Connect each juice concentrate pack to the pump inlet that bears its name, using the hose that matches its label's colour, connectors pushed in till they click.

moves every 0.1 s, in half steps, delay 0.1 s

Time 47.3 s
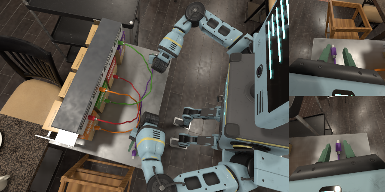C570 R539723402505565576600500494040e577647413 L503721246468565431409500542040e526646217

L494512499
hold
hold
R500506500500502500500 L509504495502502499504
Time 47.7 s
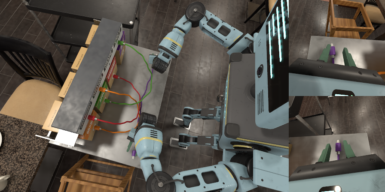C570 R540723402505565576600500494040e577647413 L502722246468565431409500542040e526647218

R500514503 L517512492
R500526500 L512524493
R500534500 L503534498
R500532500 L500532500
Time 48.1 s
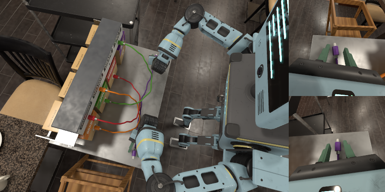C570 R540727402505565576600500493040e576649412 L504726245468566432409500542044e526649216

R500524500 L500522500
R500512500 L500512500
R500504500 L500504500500502500500
hold
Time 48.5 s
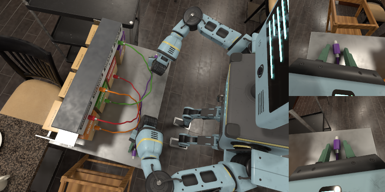C570 R540731402505565576600500493040e576652411 L504730245468566432410500543044e526652218

R500504500500500500460 L500504500502500499460
L501504502502500499460
L500502500500500497460
R496504501498500501500 L500502500499500498471
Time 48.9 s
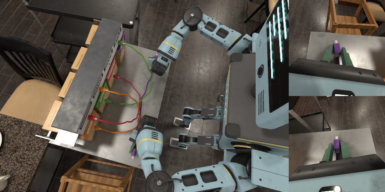C570 R540731402506565576600500493021e575652411 L505730245467566432410499543022e526652217

R496504501
hold
hold
hold
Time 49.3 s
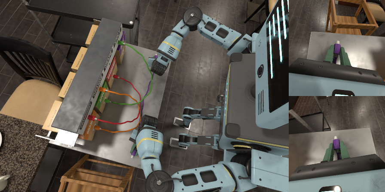C570 R540731402506565576600500493021e575652411 L505730245468566432410500543020e526652218

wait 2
R504478499 L502476499e499478496
R511446494e508460514 L504446502
R517412486500492500500 L506412508500510500500
R520394480500480500500 L509396511500522500500
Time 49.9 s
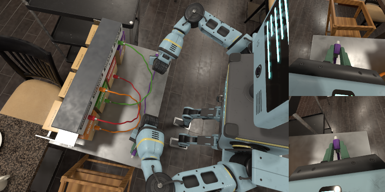C570 R542721400503565576600500496021e577645414 L505719245466566433411500546020e526645215

R512392476500466500500 L508394517500534500500e513424477
R503406472500456500500 L507410522500544500500
R495424471501450502500 L505424529500550500500
R492440473501448502500 L504438538499550498500
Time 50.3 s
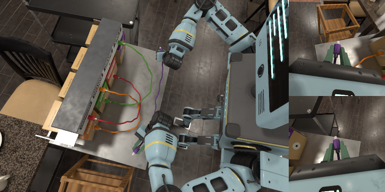C570 R543701395483566573598501522021e582634417 L507701249449566445426499567020e529633211

R488450481498448504500 L500442556500550500500
R487458493497448505500 L498448575500550500500e507458515
R483470508493450508500 L494458599500546500500e499464544
R479478519487452510500e607502559 L489468615500538500500e491476563
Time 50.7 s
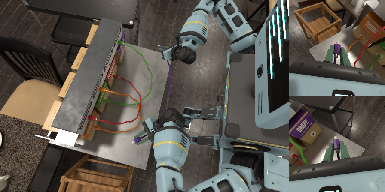C570 R540691392451566557579505561021e597626426 L507688266431566470460500592020e531622213

R475490527484452512500e626528564 L488474624502534499500e491486576
R470502533482452516500e635560559 L488480624503530500500e494486576
R457522533479454519500e620572543 L488482621501530502500
R444540529476458518500 L487482622500530500500
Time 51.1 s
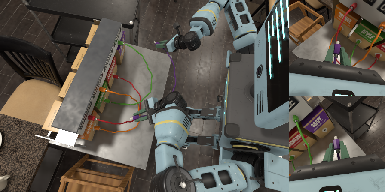C570 R534690398432566532556519581021e617632436 L504683289426566485479500598020e529619226

R430562517475464517500 L485482621502528499500
R420580504475472514500 L485484621502528499500
R415586498475478510500 L482486620501530502500e507502571
R412584495478480507500e439554487 L476488618501528502500e510504568
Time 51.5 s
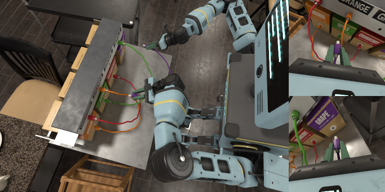C570 R519704400420560502532539586021e625642439 L501679316425566500501500600020e529619242

R406578497484480505500e434568481 L461492612503524500500e510516561
R406570500488482501500e429562474 L446498606502522499500e507524558
R423546499493486501500e437536475 L429504594502518499500e507532558
R449526499496492501500e454518480 L419508578502514499500e508538555
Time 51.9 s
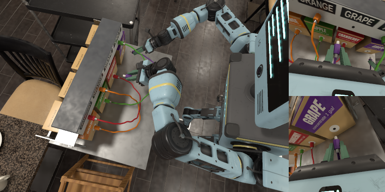C570 R498720400420557483517549585020e607655434 L490678342427566515519500598020e532624259

R476512501 L434510555e508534542
R493504501500500500500 L456506532501504502500
R500502500 L480504513
hold
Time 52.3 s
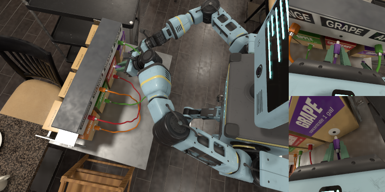C570 R495722400420557481515550585020e604656432 L480680351427566518524500597020e533629266

L498502497
L498502497500500500500
hold
hold
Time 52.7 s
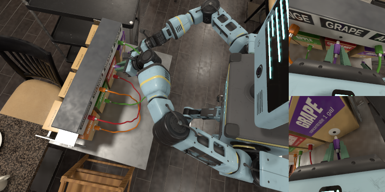C570 R495722400420557481515550585020e604656432 L479680351427566518524500597020e533629266

hold
hold
hold
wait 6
R492500499 L495500509
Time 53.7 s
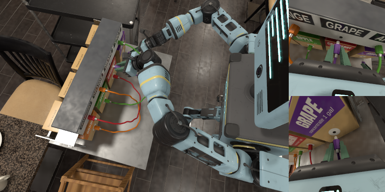C570 R495722400420557481516550585020e604656432 L479680351427566518524500597020e533629266

R482500499500498500500 L490500516
R480498500 L488500514
R484498502 L486500508
R487498500 L485498504
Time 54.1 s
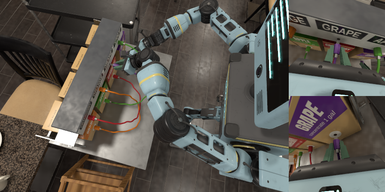C570 R491722400420557480515550585020e601655431 L477680353427566518524500597020e534631269

R488500501 L487498503
R487500503 L488500504
R485500504 L488502504
L490500503
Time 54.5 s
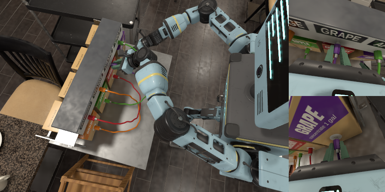C570 R489722400420557481515550585020e598654429 L474680354427566518523500597020e534632271

hold
hold
hold
R486500501 L485500504501502502500
R478500502500502503500 L479500506
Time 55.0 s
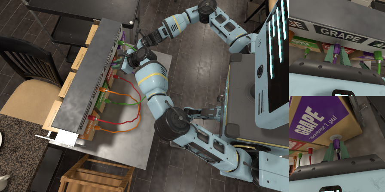C570 R489722400420557481515550585020e597653429 L474679354428567518524500597020e534632271

R474500503 L475500507501500504500
R472500504 L471502508
R474500503 L471502508
L478500507502502503500
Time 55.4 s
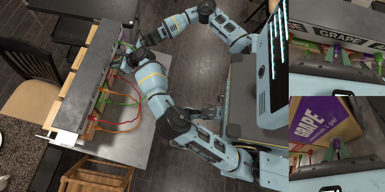C570 R486722401420557481515550585020e595653428 L472680354427566517523501597020e535633273

hold
hold
R494500499 L494500502
R505500496498498501500 L504500499503500500500
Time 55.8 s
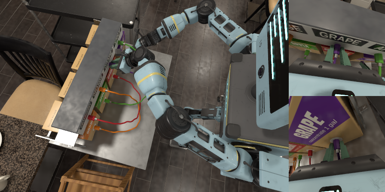C570 R486722401420557481516550585020e595653428 L472680354427566517524500597020e535633272

R508500497 L507500499
R505500496500500500500 L506500498500500500500
R505500496
hold
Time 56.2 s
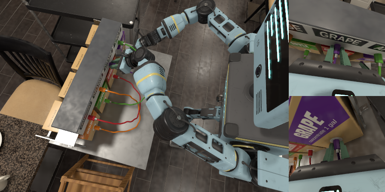C570 R486722401420557481515550585020e597654429 L472680354427566518524499597020e534632271

R502498499500500500500 L502498499500500500500
hold
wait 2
R500500500 L502500499
hold
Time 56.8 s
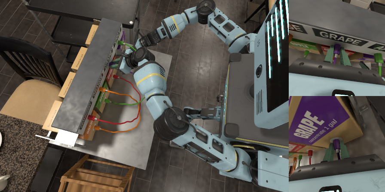C570 R486722401420557481515550585020e597654429 L472680354427565519524499597020e534633271

hold
hold
R502498499500500500540 L502500499500500500540
hold
L500498500
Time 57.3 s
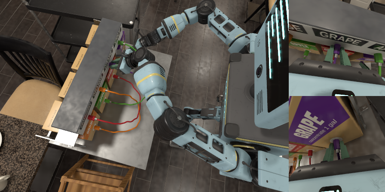C570 R486722401420557481515550585022e597654429 L472680354427565519524499597026e534633271

hold
hold
L500500500
hold
R513496500500502500500 L510490497
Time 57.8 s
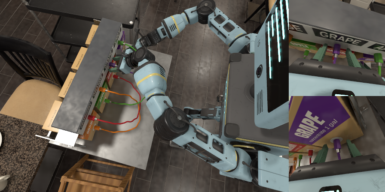C570 R487721401420557481515550585060e597654429 L472679354427565519524499597060e534633271

R534488501500504500500 L525476493
R562474502502508499500 L545456480499498498500
R584460500508512497500e583498534 L562442462
R594448500513514495500e583482531 L559444436500494500500
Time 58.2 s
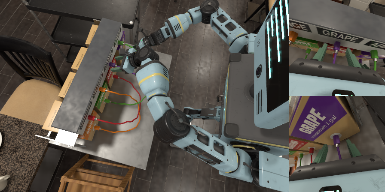C570 R494719401420557484518550585060e605656433 L477675352427566518524500597060e533628267

R594440500519516492500e575474525 L546456413499492498500
R592438501523516490500e565470518 L531472397499490498500
R588434502527516489500 L519480391499488498500
R582430501529516488500 L514488388499486498500
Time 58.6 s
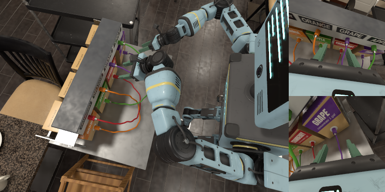C570 R514706401421562501530537588060e622651438 L488664335426566515519500598060e531617251

R573420499529514485500 L512488386500486497500e501478408
R555410495529512485500 L511490385500486497500e507480405
R534398491529508485500 L511490385498486497500e510486406
R515412490523504487500 L509494404498490497500e511494423
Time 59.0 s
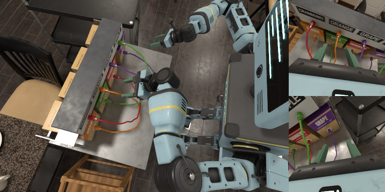C570 R531686401429566525543511590060e626643439 L492661308425566507508499600060e532612226

R504438492514500492500 L505494435499492498500
R499468496508500494500 L504500466
L503498488
hold
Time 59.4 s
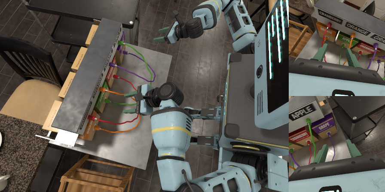C570 R532674400433567532544500590060e622639438 L493660296426567503504500600060e534612218

hold
hold
hold
hold
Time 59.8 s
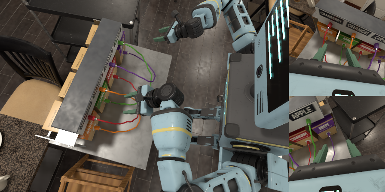C570 R532674400434567533544500590060e622639438 L493660296426567503504500600060e534612218

hold
hold
hold
hold
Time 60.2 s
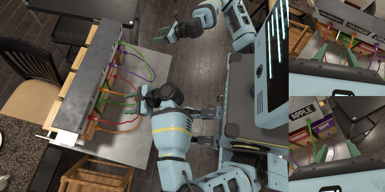C570 R532674400434567533544500590060e622639438 L493660296426567503504500600060e534612218

done
